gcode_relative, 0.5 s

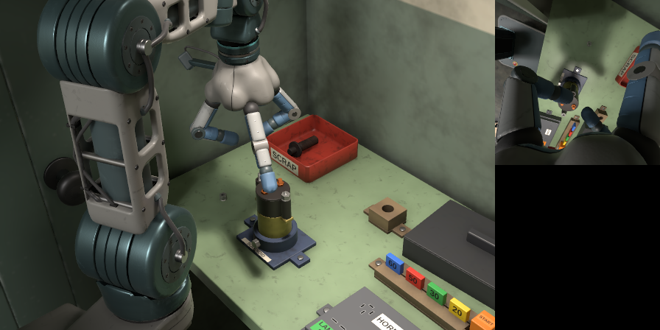R 481 189 158, 0 -1 -100, 93 -37 1, 24, tips 0 -22 128, 124 0 139, 0 22 127, -124 0 138. Camera -18 -542 767, 45 67 -59, 80 -60 -7

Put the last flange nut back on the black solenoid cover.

G91 G1 X0.5 Y54.9 Z-1.9 A0.0 B0.1 C40.8 S24.3
